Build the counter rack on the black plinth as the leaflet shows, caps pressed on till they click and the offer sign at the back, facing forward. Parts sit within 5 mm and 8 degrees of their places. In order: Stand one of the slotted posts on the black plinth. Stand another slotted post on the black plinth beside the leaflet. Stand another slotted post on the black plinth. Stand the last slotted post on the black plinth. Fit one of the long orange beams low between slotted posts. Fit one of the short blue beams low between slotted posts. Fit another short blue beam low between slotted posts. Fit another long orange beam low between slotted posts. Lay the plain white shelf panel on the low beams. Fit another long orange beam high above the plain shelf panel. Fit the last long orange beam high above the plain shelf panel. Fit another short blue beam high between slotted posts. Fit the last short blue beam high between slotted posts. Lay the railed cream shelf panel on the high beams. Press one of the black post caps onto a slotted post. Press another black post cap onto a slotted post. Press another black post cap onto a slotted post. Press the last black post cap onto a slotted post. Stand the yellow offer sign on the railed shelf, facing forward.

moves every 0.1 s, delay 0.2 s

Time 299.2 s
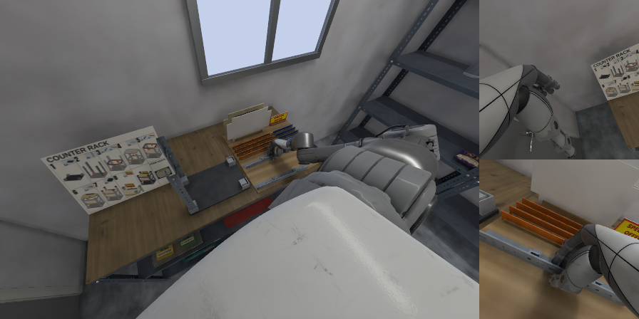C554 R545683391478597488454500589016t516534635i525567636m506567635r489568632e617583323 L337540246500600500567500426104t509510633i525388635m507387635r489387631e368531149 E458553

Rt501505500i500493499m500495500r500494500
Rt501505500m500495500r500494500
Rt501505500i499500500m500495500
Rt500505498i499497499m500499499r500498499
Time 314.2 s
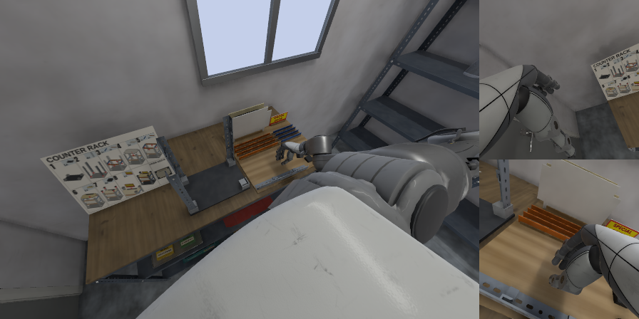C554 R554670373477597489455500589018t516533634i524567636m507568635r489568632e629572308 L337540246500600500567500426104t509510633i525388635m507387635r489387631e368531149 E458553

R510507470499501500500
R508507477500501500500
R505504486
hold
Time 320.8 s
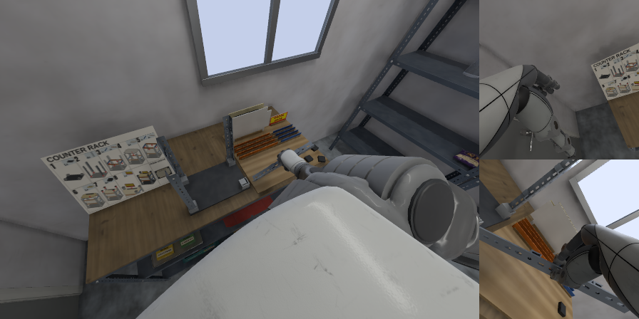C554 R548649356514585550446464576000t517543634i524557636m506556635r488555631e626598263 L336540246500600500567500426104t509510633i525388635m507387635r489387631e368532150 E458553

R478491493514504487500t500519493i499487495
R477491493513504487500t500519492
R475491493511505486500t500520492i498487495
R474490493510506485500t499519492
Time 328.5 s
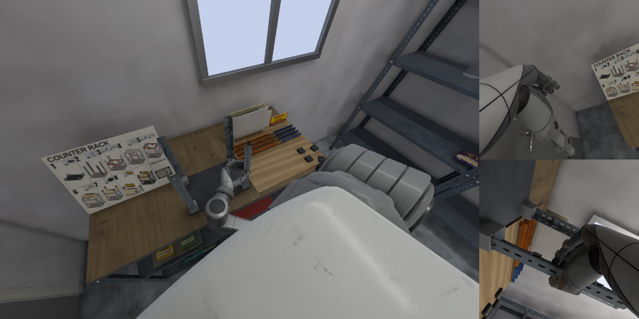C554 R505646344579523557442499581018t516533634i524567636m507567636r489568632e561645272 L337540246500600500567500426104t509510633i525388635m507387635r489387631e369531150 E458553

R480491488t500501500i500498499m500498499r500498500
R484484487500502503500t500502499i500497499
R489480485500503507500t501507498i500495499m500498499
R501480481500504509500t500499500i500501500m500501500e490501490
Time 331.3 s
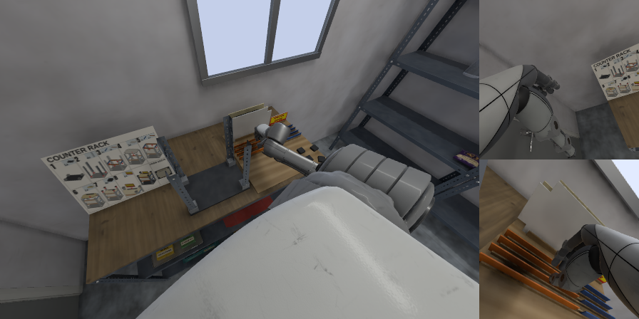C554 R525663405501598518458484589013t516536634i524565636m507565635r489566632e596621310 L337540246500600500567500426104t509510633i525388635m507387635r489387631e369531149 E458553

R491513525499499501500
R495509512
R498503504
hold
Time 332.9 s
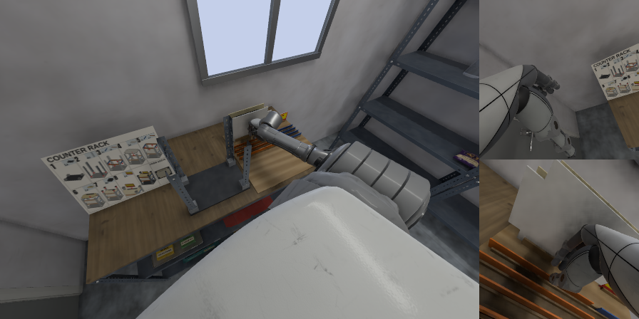C554 R519673423497600507453493588013t516536634i524565636m507565635r489566632e586617327 L337540245500600500567500426104t509510633i525388635m507387635r489387631e369531149 E458553

R500517500500500500500
R501509499
hold
hold
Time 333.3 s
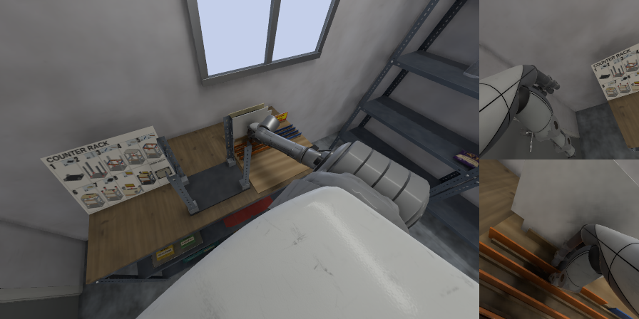C554 R518681423498600504454495588013t516536634i524565636m507565635r489566632e582619328 L337540245500600500567500426104t509510633i525388635m507387635r489387631e369531149 E458553

Rt500502500i500498500m500498500r500498500
Rt501506500i500494500m500495500r500494500
Rm500495500
Rt501505500i500494500m500494500r500494500
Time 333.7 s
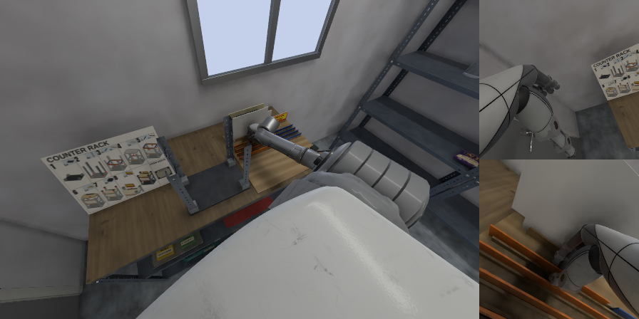C554 R518682423498600504454495588012t516536634i524564636m507565635r489565632e581619328 L337540245500600500567500426104t509510633i525388635m507387635r489387631e369531149 E458553

Rt501505500i500495500m500494500r500494500
Rt500503500i500498499m500499499
Rt501506498i499496498m500497498r500498499
Rt501512495i499494497m499496497r500497499
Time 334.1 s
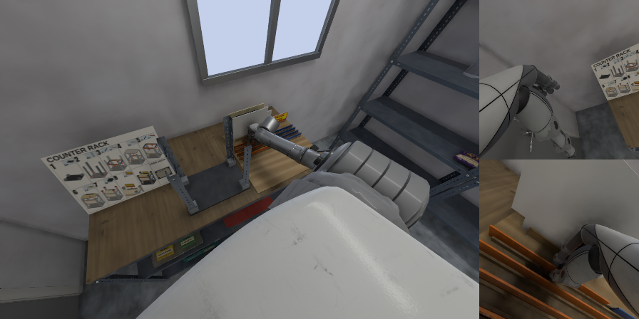C554 R518682424498600504454495588001t517542635i525558636m507560637r489558632e581619328 L337540245500600500567500426104t509510633i525388635m507387635r489387631e369531149 E458553

Rt502517493i499491496m499494497
R501498499t501515494r500497499
R501495499t501515494m500494497r500495498
R501489499t501515495
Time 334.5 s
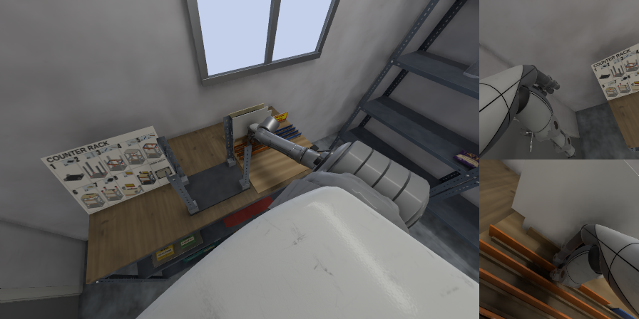C554 R518682423498600504453495588000t517543634i525557635m506560636r489558632e581619328 L337540245500600500567500426104t509510633i525388635m507387635r489387631e369531149 E458553

R501481498t501515495
R501473497t501515494m500497499
R503468496t501516494
R504467493t501516494i497491497
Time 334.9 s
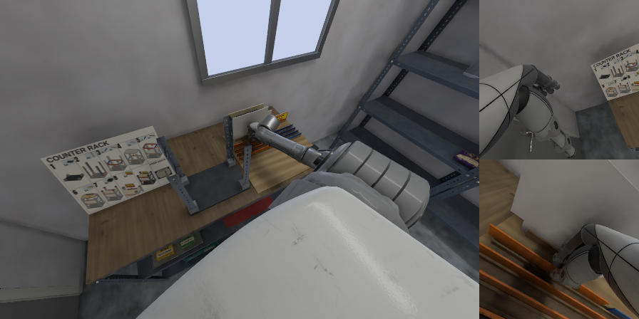C554 R518679423498600504453495588000t517543634i526557635m506557635r489557632e583618328 L337540245500600500567500426104t509510633i525388635m507387635r489387631e369531149 E458553

R505470491t501515494
R503480494t501516494
R502492497t501515494i498490496
Rt501515494r500498499
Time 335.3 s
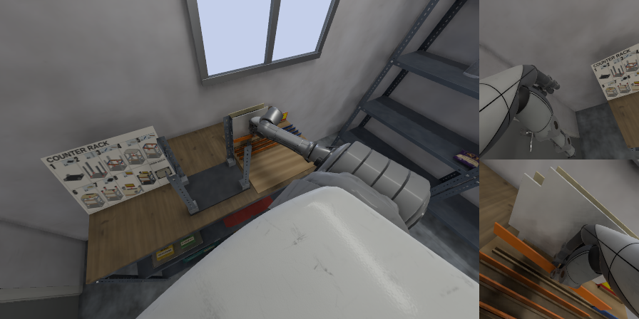C554 R519668421498600505454495588000t517543634i525558636m506557635r489556632e589614328 L337540245500600500567500426104t509510633i525388635m507387635r489387631e369531149 E458553

Rt501515494
Rt501516494m500498499
Rt501516494
R501498498t501516494
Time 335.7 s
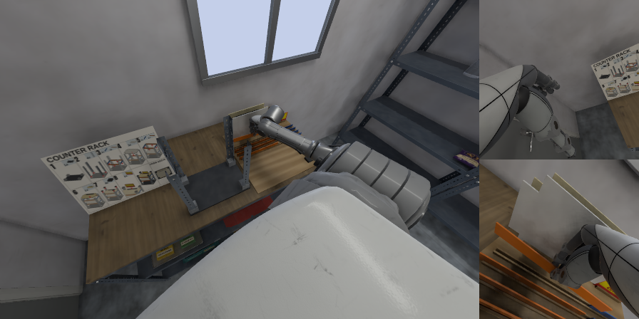C554 R520665420498600504454495588000t517543634i524558636m506557635r489555631e590613328 L337540245500600500567500426104t509510633i525388635m507387635r489387631e369531149 E458553

Rt501515494
R501499498t501515494
Rt501516494
Rt501516494
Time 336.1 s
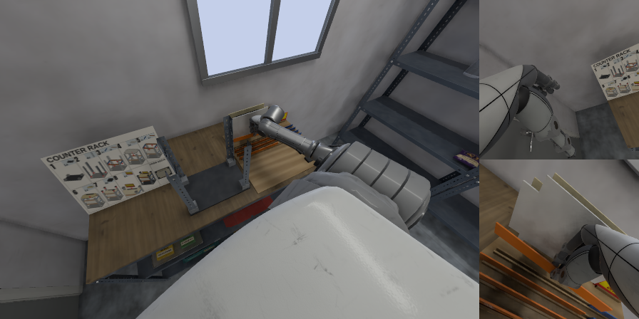C554 R520665420498600504454495588000t517543634i524558636m507557635r489555631e590613328 L337540245500600500567500426104t509510633i525388635m507387635r489387631e369531149 E458553

Rt501516494
R501493499500498500500t500515494
R501483499500494500500t500515494
R500473498500489500500t500516494
R500466497500485500500t500516495m500499500
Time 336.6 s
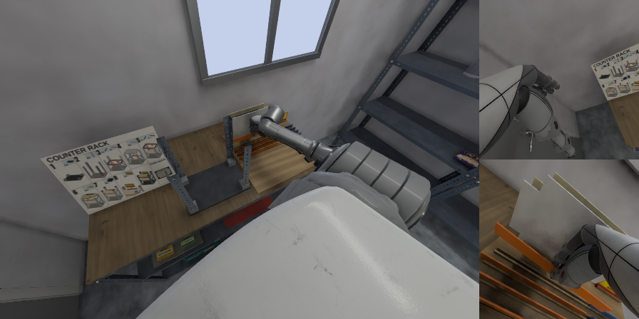C554 R520664420498600504453495588000t517543634i524558636m507557635r489555631e590613328 L337540245500600500567500426104t509510633i525388635m507387635r489387631e369531149 E458553

R500461497500482499500t500516495
R500460496500480499500t500516494e519454520
R499461494499479499500t500515494
R499462493499480500500t500515494
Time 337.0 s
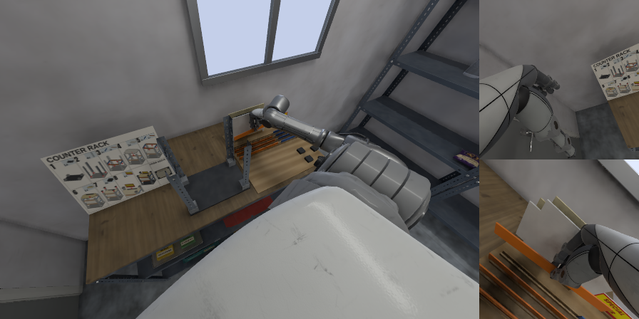C554 R520652419498600504437495577000t517543634i524558636m507558635r489555631e597601333 L337540245500600500567500426104t509510633i525388635m507387635r489387631e369531149 E458553

R499463493499480500500t500515494
R499464491499480499500t500515494
R498465490499480499500t500515494
R497467490499479500500t500515494
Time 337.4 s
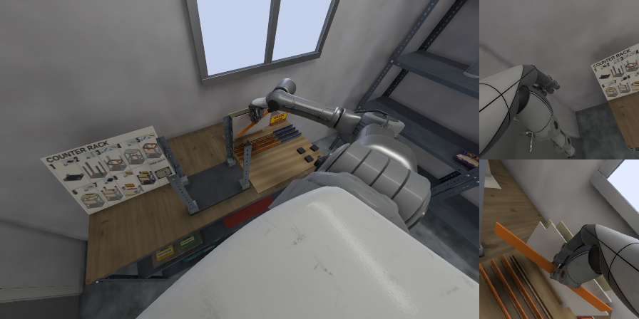C554 R519638417498600503417497556000t517543634i524558636m507558635r489555631e603583339 L337540245500600500567500426104t509510633i525388635m507387635r489387631e369531149 E458553

R497468489499479500500t500515494
R497469488499480499500t500515494
R496469487499480499500t500515494
R496471485498480499500t499515494
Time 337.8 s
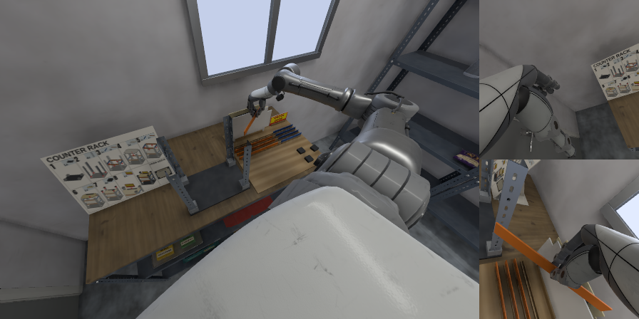C554 R518625413499600502405498530000t517543634i524558636m507558635r489555631e604572343 L337540245500600500567500426104t509510633i525388635m507387635r489387631e369531149 E458553

R496472484498479499500t499515494
R495473483498479499500t499515494
R494474483498480499500t499515494r500497499
R494475482498480499500t499515494
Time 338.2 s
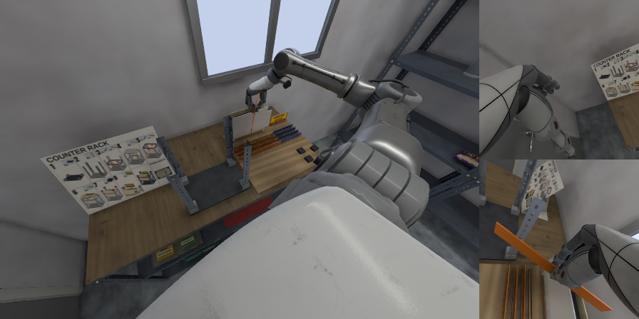C554 R516614408500600501400500502000t517543634i524558636m507557635r489555631e602567346 L337540245500600500567500426104t509510633i525388635m507387635r489387631e369531149 E458553

R494476480498480499500t499515495
R493478479499480500500t499515495
R491480478499479500500t499515494
R490482477498479499500t499515494
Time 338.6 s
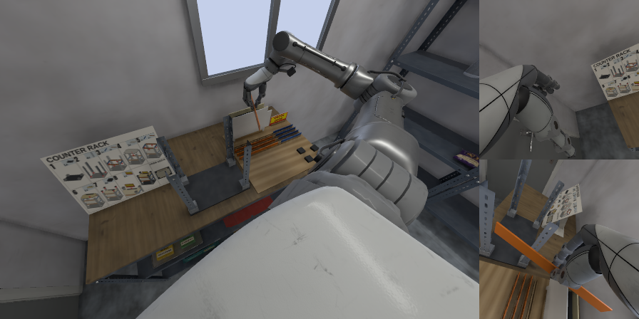C554 R514604401501600500403501474000t517543634i524558636m507557635r488555632e598564350 L337540245500600500567500426104t509510633i525388635m507387635r489387631e369531149 E458553

R490484476498480499500t499515494
R489485475498480499500t499515494
R488488474498480499500t499515494
R487490474498480500500t499515494
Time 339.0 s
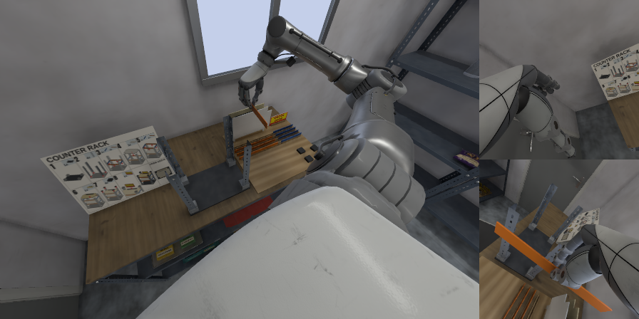C554 R511598393502600499413501450000t517543634i524558636m507557635r488555632e593563353 L337540245500600500567500426104t509510633i525388635m507387635r489387631e369531149 E458553

R485493474498480500500t499515494
R484496473499480500500t499515494
R483500473499479500500t498515494e477504512
R483503474499480499500t498515494e478498512
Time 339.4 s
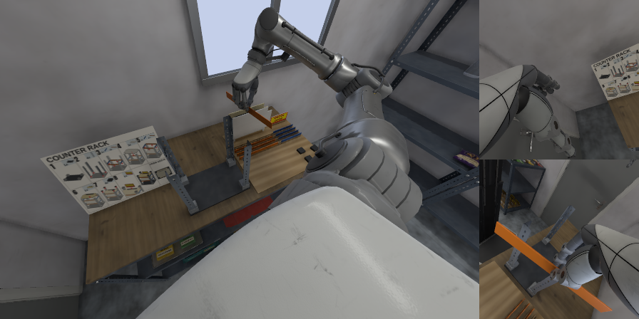C554 R505593382503600498433501426000t517543634i524558636m507557635r488555632e587564357 L337540245500600500567500426104t509510633i525388635m507387635r489387631e369531149 E458553

R482505475498480499500t498515494e478495512
R482508476498480500500t498515494e477499511
R481511478499480501500t498515494e474501511
R480514479499480501500t498515494r500497498e472502511
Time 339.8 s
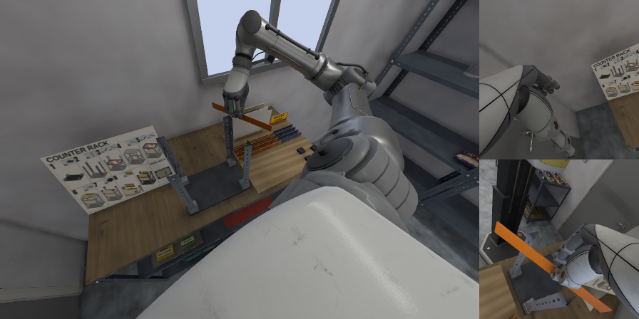C554 R498595371505600498457500410000t517543634i524558636m507557635r488555632e579564362 L337540245500600500567500426104t509510633i525388635m507387635r489387631e369531149 E458553

R479516481499480500500t498515495e470502511
R479518482499480500500t498515495e469502510
R478520485499481501500t498515495r501498499e466499510
R478522486499481501500t498515494e466504508
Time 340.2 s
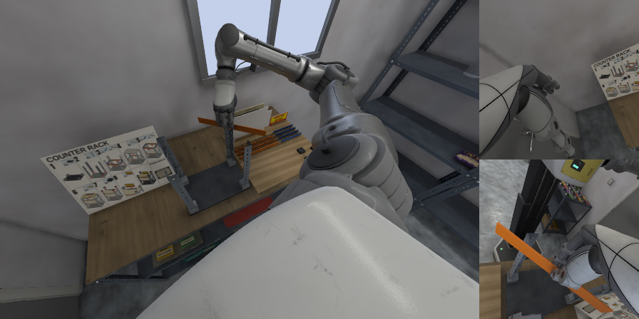C554 R489601363505600498485499401000t517543634i524558636m507557635r488554631e568564366 L337539245500600500567500426104t509510633i525388635m507387635r489387631e369531149 E458553

R477525488499480501500t498515494e462503508
R476527491499480501500t498515494r500499499e460500507
R475528493500480501500t498515494e458497506
R475530495500480502500t498515494e458498504
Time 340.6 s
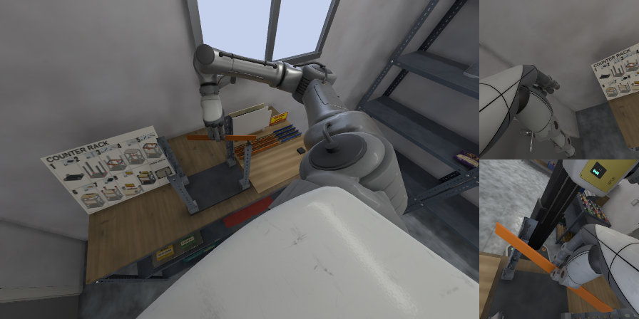C554 R481609358506600498509497400000t517543634i524558636m507557635r489555631e555565369 L337540245500600500567500426104t509510633i525388635m507387635r489387631e369531149 E458553

R475532497500481502500t498515494e457500502
R475533501500482502500t497515494i499490496e457505499
R479531503501485501500t497515495e460503498
R485528503501490501500t497515494e471504497
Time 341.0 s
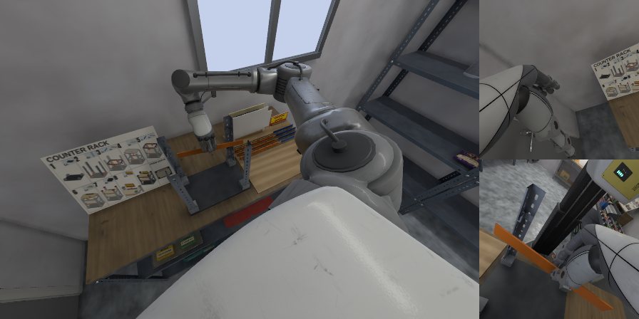C554 R469624356505600498541496409000t517543634i524558636m507557635r489556631e538564371 L337540245500600500567500426104t509510633i525388635m507387635r489387631e369531149 E458553

R492525503501495501500t497515494e483510496
R497527502t497515494e490516495
R499526504500499501500t497515494e491515495
R498520509t497515494
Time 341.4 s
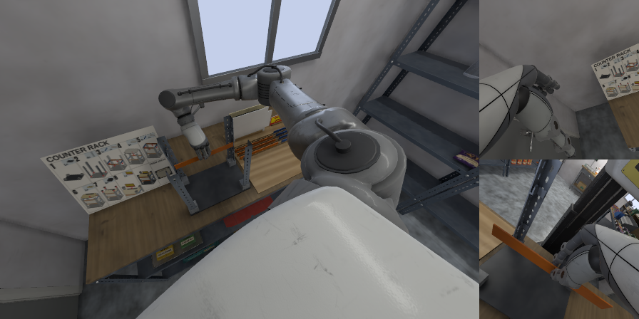C554 R462636357505600499554496416000t517543634i525557636m507558635r489556631e526567370 L337540245500600500567500426104t509510633i525388635m507387635r489387631e370531149 E458553

R494511514t497515494r500498499
R491505518t497515494
R492500515t497515494
R497498508t497515495
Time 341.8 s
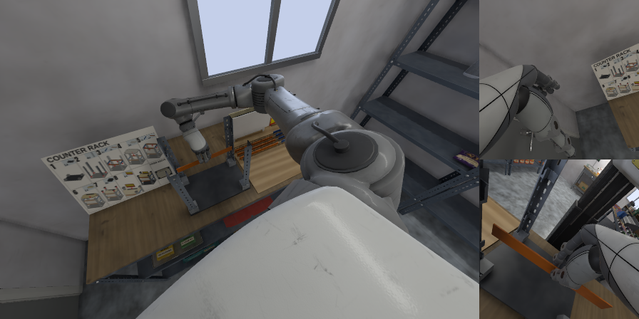C554 R460645359504600498555496417000t517543634i525557635m507558635r489556631e522572368 L337540245500600500567500426104t509510633i525388635m507387635r489387631e370531148 E458553

Rt497515495
Rt497515494
Rt497515494
Rt497515494
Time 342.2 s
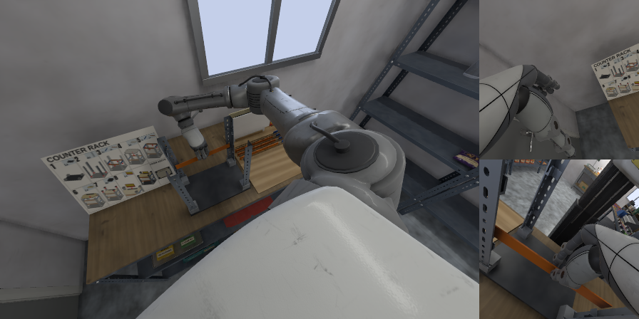C554 R458646365504600498555496417000t517543634i525557635m507558635r489556631e520572367 L337540245500600500567500426104t509510633i525388635m507387635r489387631e370531148 E458553

Rt497515494
R501500501t497515494
Rt497515494
Rt497515494
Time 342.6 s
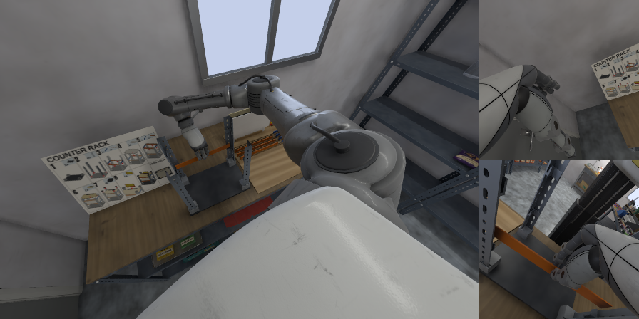C554 R458646365504600499555497417000t517543634i525557635m507558635r489556631e519572368 L337540245500600500567500426104t509510633i525388635m507387635r489387631e370531148 E458553

Rt497515494
Rt497515495
R502499500t497515495
R499502505500503499500t497515494
R497504509499505499500t497515494
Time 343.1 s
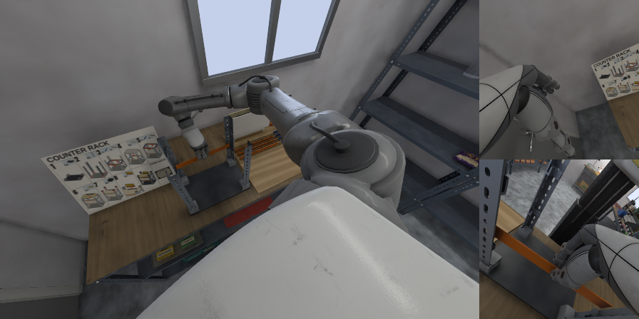C554 R458646365504600499555497417000t517543634i525557635m507558635r489556631e519572367 L337540245500600500567500426104t509510633i525388635m507387635r489387631e370531148 E458553

R496504510499504499500t497515494
R497503508500502500500t497515494
R499505504t497515494
R501506501t497515495
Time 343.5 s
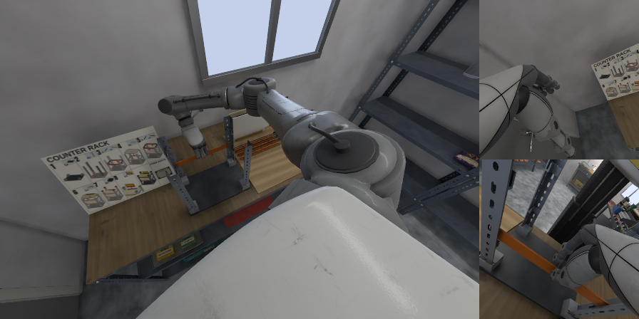C554 R456648368505600497551495414000t517543634i525557635m507558635r489556631e517574366 L337540245500600500567500426104t509510633i525388635m507387635r489387631e370531148 E458553

R502508500t497515495
R502508499t497515495
R502508498t497515494
R502507498t497515494
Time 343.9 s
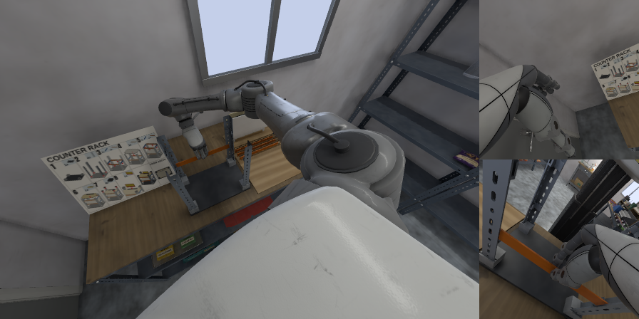C554 R456651369505600497551495414000t517543634i525557635m507558635r489556631e515575366 L337540245500600500567500426104t509510633i525388635m507387635r489387631e370531148 E458553

R502504498t497515494
Rt497515494
Rt497515494i498490496r500498499
Rt497515494
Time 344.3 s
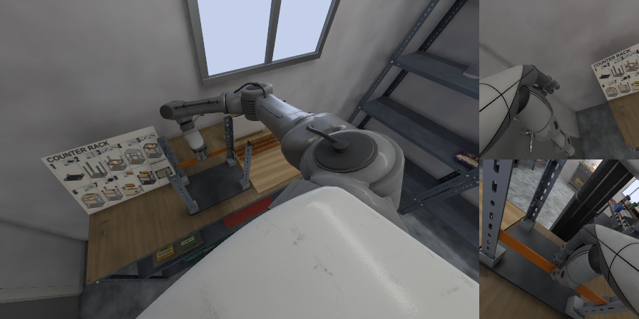C554 R456654368505600498551495414000t517543634i525557635m507558635r489556631e515577365 L337540245500600500567500426104t509510633i525388635m507387635r489387631e370531148 E458553

R502500500t498511496i498492497r500499499
Rt499504499i499497499m500499500r500499500
Rt500499500i500501500m500501500r500501500
hold
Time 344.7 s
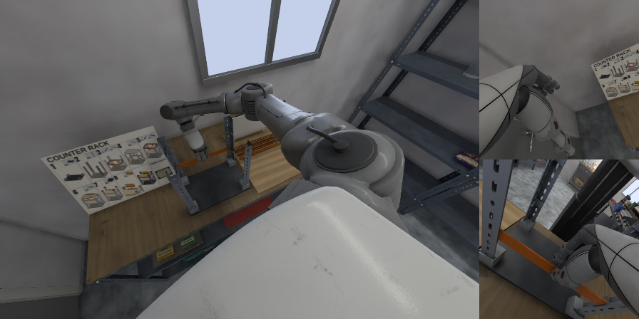C554 R456654368505600498551495414000t517543634i525557635m507558635r489557631e515577365 L337540245500600500567500426104t509510633i525388635m507387635r489387631e370531149 E458553

Ri500501500m500502500r500501500
Rt500499500i500501500r500502500
Rt500497500i500503500m500503500r500503500
Rt499493500i500508500m500507500r500508500
Rt499495500i500506500
Rr500505500
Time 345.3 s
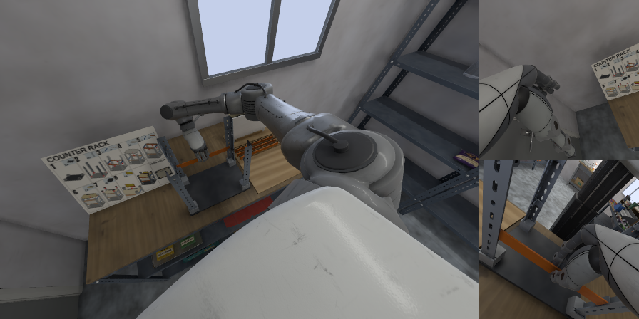C554 R456654368505600498551495414004t517540634i525560636m507560635r489559631e515577365 L337540245500600500567500426104t509510633i525388635m507387635r489387631e370531149 E458553

R501498500
R501490500
R502480499
R503472496e504484506
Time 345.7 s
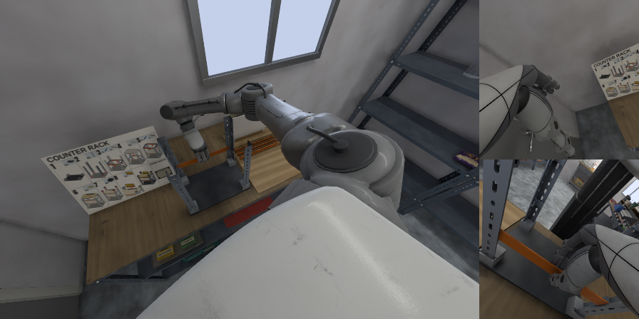C554 R456654368505600498551495414015t516535634i525566636m507566636r489566631e515577365 L337540245500600500567500426104t509510633i525388635m507387635r489387631e370531149 E458553

R505469495500501500500e506481507
R506470499500503500500
R508472506500507500500t500501500i499499500m500499500
R512474517500512500500
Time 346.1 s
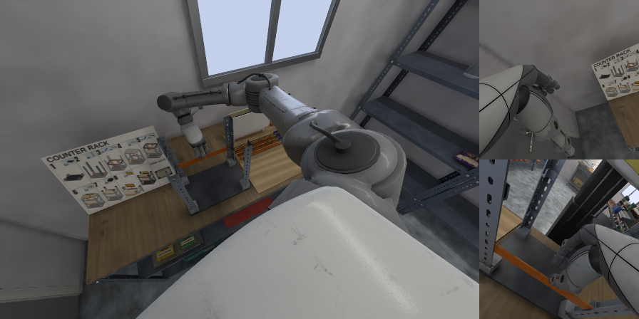C554 R457644367505600498550496414015t516535634i525566636m507566636r489566631e518571368 L337540245500600500567500426104t509510633i525388635m507387635r489387631e370531148 E458553

R516475526500515500500
R520476531501518500500
R522477532501519500500
R524480531501520500500
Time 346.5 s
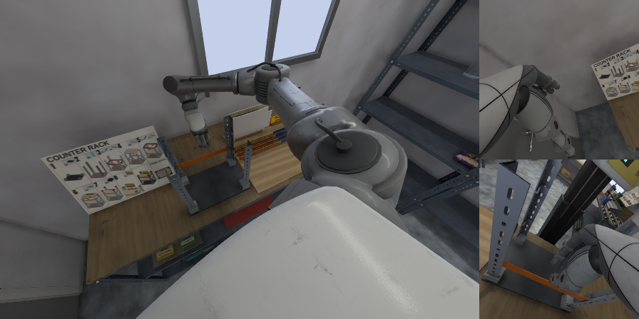C554 R461632375504600498534497406014t516536634i524565636m507566636r489566631e525565370 L337540245500600500567500426104t509510633i525388635m507387635r489387631e370531149 E458553

R523483529501520500500e519487503
R523485529501520500500
R523486528501520500500
R524488527501519500500
